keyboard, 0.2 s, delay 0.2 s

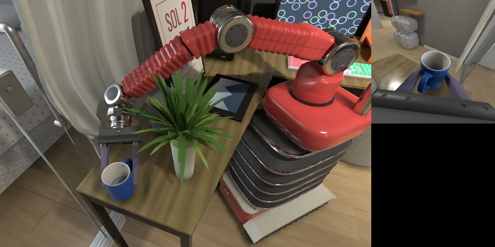R -204 580 342, 7 51 -86, -100 0 -8, 77. Camera 1383, -1 70 71, 100 2 0

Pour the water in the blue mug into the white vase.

> r1 w1 x10
